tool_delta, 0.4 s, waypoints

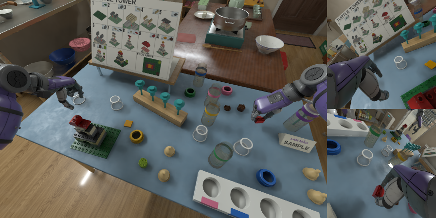R 395 497 339, 16 98 9, -99 16 -2, 15, tips 15 25 124, 15 67 125, 7 44 65, -10 42 57. L -339 427 373, 0 100 0, -26 0 -96, 27, tips 14 -18 124, 15 -76 125, 7 -43 74, -10 -41 66. Base. Head 0 52. Camera 1314, 0 79 61, 100 0 0

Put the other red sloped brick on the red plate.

R481549425503507545485t501517495i503483494m500501497r500502499 L500500500500500500499t500500500i500500500m500500500r500500500 B500500500 E499499
